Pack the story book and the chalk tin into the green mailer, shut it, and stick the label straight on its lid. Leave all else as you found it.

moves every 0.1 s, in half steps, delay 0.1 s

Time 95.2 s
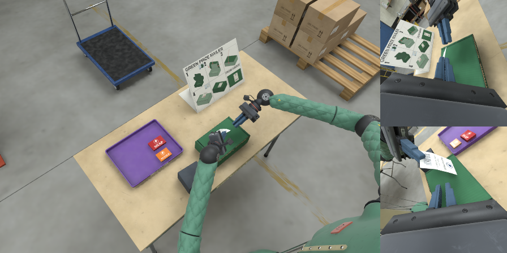C557 R570811452430552451456522587003e725772426 L556801436542542581537573443000e507813271

R507494516524474509495 L515506529500480502500
R507494514524474509500 L511506518500482502500
R507496514522474507500 L509506512500486500500
R502496508512484503500 L502500504500492500500
R500496502504494502500
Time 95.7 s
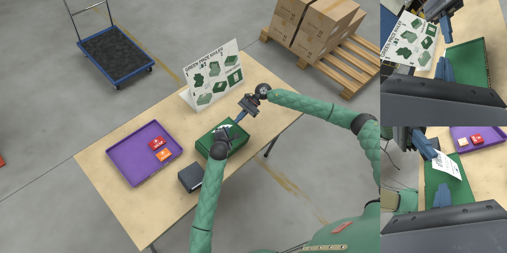C557 R572810457438557446435501576000e720772428 L560804443530543585544573448000e519819278

hold
hold
R485504489 L504514494
R471512477 L506530490500498500500
R458520468 L509538484
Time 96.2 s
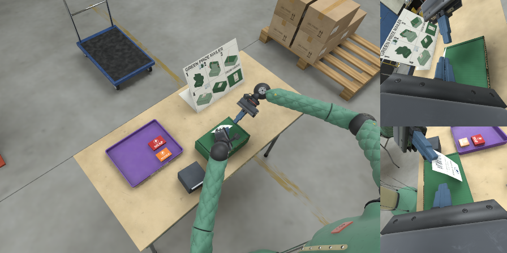C557 R570811456438557446434500576000e718772428 L560806443529543585544573448000e521819277

R456522466502502500500 L513530479
R452526464 L515532477
R454524464 L515532479
R462526468 L513534481
R473526473 L513536483
